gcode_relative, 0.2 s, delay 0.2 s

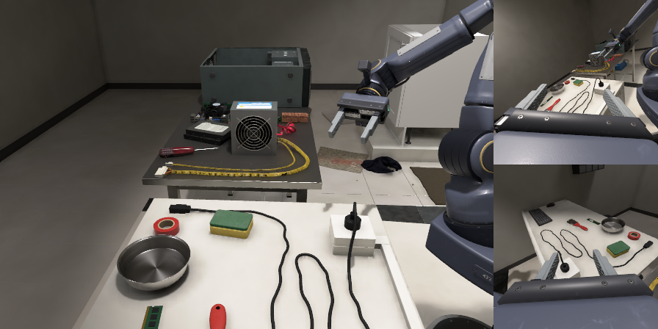R 244 -407 230, 88 25 -40, 25 -97 -4, 67. L 445 63 296, -2 -100 -7, -92 5 -38, 110. Camera 937 65 567, -57 -69 -45, -77 64 -2

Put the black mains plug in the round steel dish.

T1 G91 G1 X11.1 Y20.6 Z-37.7 A-2.3 B4.8 C5.0 S65.0
